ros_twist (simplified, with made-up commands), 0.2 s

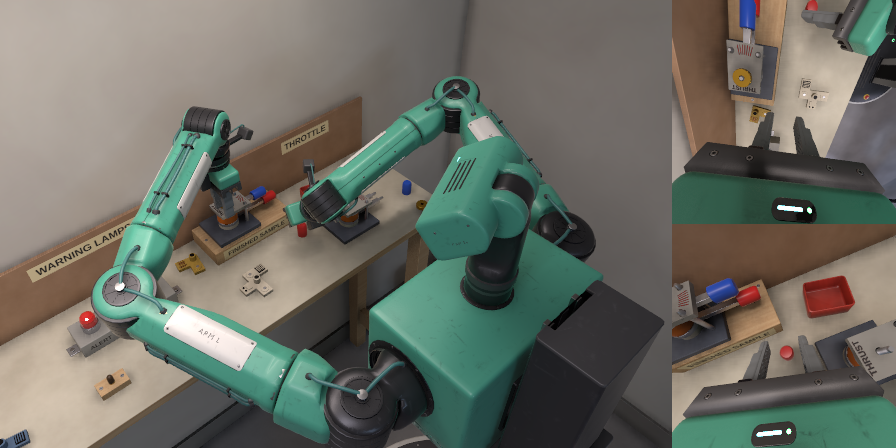R 615 -64 68, 66 -18 -73, -26 -97 0, 42. L 644 117 183, 0 -1 -100, -100 3 0, 30. Base. Camera -247 549 1041, 55 -46 -69, -66 -75 -2

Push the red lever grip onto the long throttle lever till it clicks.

right_twist: {linear: {x: 0.002, y: -0.001, z: -0.126}, angular: {x: -0.02, y: -0.03, z: 0.00}}
right_gripper: {position: 0.042}
left_twist: {linear: {x: 0.000, y: 0.000, z: 0.000}, angular: {x: 0.00, y: 0.00, z: 0.00}}
left_gripper: {position: 0.030}
cmd_vel: {linear: {x: 0.000, y: 0.000}, angular: {z: 0.00}}
